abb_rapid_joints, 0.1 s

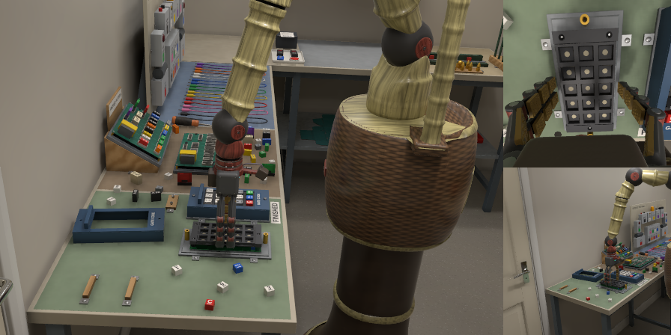R joints -36 30 39 93 1 17 29, 442 297 44, 0 0 -100, 10 -99 0, 99. Torso joints 383. Base. Camera 285 1449 797, 8 -89 -44, -99 -11 5
MoveAbsJ [-35.7,30.2,39.4,92.8,0.5,17.1,29.2], vmax, fine, tool0;
g_MoveTo 98.6;
Set_torso [383.0];
Set_base [0.0,0.0,0.0];

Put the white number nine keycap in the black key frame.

MoveAbsJ [-35.6,30.2,39.4,92.9,0.6,17.0,29.0], vmax, fine, tool0;
Set_base [0.0,-0.1,0.0];
